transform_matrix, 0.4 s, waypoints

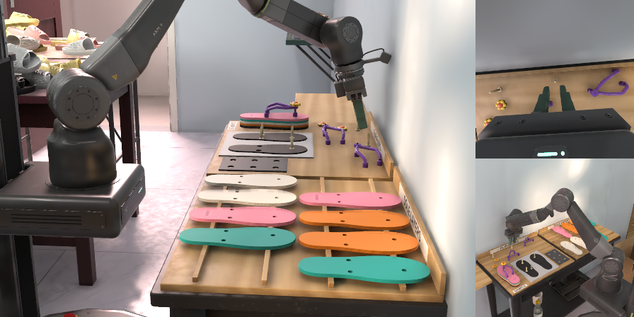R 688 242 72, 25 0 -97, 0 -100 0, 20. Base. Camera 531 -1320 459, -9 95 -30, 100 9 -1
matrix: 0.967 0.000 0.254 0.688 0.000 -1.000 -0.001 0.242 0.254 0.001 -0.967 0.072; gripper: 0.020
base: 0.000 0.000 0.000

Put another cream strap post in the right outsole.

matrix: 0.961 -0.002 0.278 0.707 -0.002 -1.000 0.000 0.239 0.278 0.000 -0.961 0.072
